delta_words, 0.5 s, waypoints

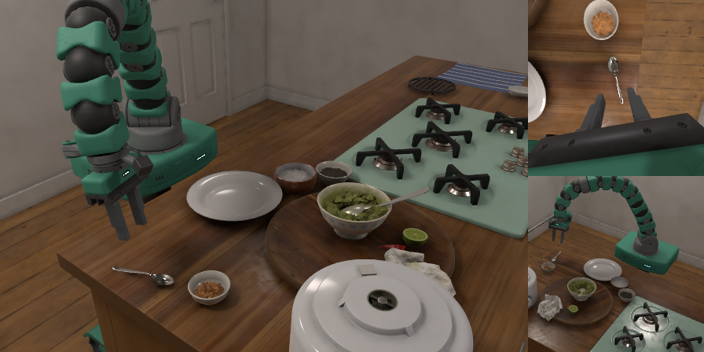R -239 491 690, 15 99 -6, -38 0 -93, 40. Camera 1509, 0 49 87, 100 0 0

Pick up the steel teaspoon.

R down 81 tipaway 0
